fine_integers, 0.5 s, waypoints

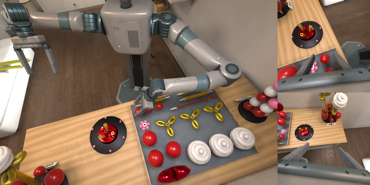R 474 -377 396, 49 9 -87, 17 -98 0, 128. L 502 104 125, 9 -46 -88, -97 -22 2, 77. Base. Camera 832 218 882, -51 -13 -85, -16 99 -6
47361,-37718,39578,-29810,-2594,-7928,12800,50239,10374,12545,21744,-17273,5268,7746,0,0,0

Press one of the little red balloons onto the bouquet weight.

47362,-37735,39577,-29817,-2593,-7936,12800,50320,10790,10985,20974,-17775,5663,7746,-2,-6,-5
